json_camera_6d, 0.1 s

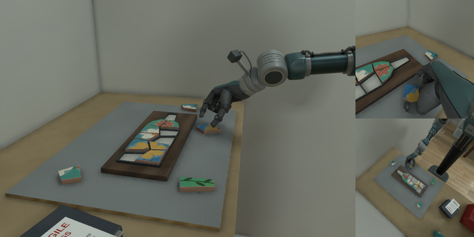R 88 -2 851, -51 85 12, -35 -34 87, 40, tips 15 9 124, 15 84 126, 6 44 74, -10 40 66, -21 39 60. Base. Camera 354, 0 -93 -36
{"arm": {"position": [0.088, -0.002, 0.851], "rotation": [-0.783, -0.402, -0.475, -0.354, -0.339, 0.871], "gripper": 0.040, "thumb": [0.015, 0.009, 0.124], "index": [0.015, 0.084, 0.126], "middle": [0.006, 0.044, 0.074], "ring": [-0.010, 0.040, 0.066], "little": [-0.021, 0.039, 0.060]}, "base": [0.000, 0.000, 0.000]}

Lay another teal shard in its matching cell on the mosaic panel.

{"arm": {"position": [0.088, 0.005, 0.854], "rotation": [-0.783, -0.402, -0.475, -0.354, -0.339, 0.871], "gripper": 0.035, "thumb": [0.015, 0.014, 0.124], "index": [0.015, 0.080, 0.126], "middle": [0.006, 0.044, 0.074], "ring": [-0.010, 0.040, 0.066], "little": [-0.021, 0.039, 0.060]}, "base": [0.000, 0.000, 0.000]}
